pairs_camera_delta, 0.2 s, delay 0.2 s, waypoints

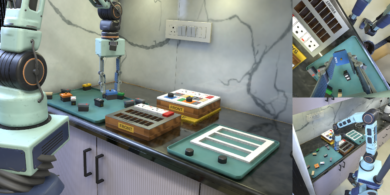R -138 -41 1195, -3 96 29, -87 11 -48, 43. Base. Camera 421, 3 -96 -28

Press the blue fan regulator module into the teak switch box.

position x=+28 y=+15 z=-48 rotation rx=-0.1 ry=-12.5 rz=-3.6 grip=-10 | base forward=+0 left=+0 turn_left=+0.0
